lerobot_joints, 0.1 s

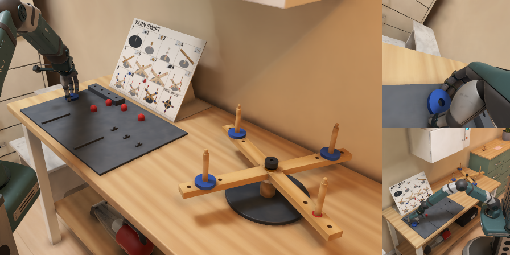R joints -4 49 81 13 0, 747 67 23, 0 0 -100, 100 8 0, 49, tips 15 13 125, 23 76 125, 6 77 125. Torso joints 474. Base. Camera -559 -531 655, 87 9 -49, 11 -99 1
{"j1.pos": -4.3, "j2.pos": 49.2, "j3.pos": 81.1, "j4.pos": 12.6, "j5.pos": -0.1, "grip.pos": 51, "thumb_x.pos": 15.4, "thumb_y.pos": 12.6, "thumb_z.pos": 124.8, "index_x.pos": 23.3, "index_y.pos": 75.5, "index_z.pos": 125.4, "middle_x.pos": 6.3, "middle_y.pos": 76.8, "middle_z.pos": 125.5, "t1.pos": 474.2, "forward.pos": 0.0, "left.pos": 0.0, "turn_left.pos": 0.0}

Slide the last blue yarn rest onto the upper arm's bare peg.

{"j1.pos": -4.4, "j2.pos": 49.2, "j3.pos": 81.1, "j4.pos": 12.6, "j5.pos": -0.1, "grip.pos": 32, "thumb_x.pos": 15.4, "thumb_y.pos": 15.2, "thumb_z.pos": 124.8, "index_x.pos": 23.4, "index_y.pos": 72.6, "index_z.pos": 125.5, "middle_x.pos": 6.3, "middle_y.pos": 74.6, "middle_z.pos": 125.7, "t1.pos": 474.2, "forward.pos": 0.0, "left.pos": 0.0, "turn_left.pos": 0.0}
